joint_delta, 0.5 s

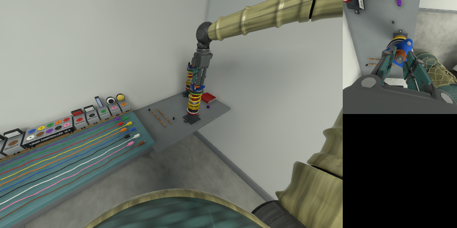R joints 149 36 31 100 132 72 111, 731 -294 1036, 1 -1 -100, -98 -19 -1, 28. Torso joints 488. Base. Camera 132 -17 1343, 73 -14 -67, -19 -98 0

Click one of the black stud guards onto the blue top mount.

R508497508465514535477500 B500500500
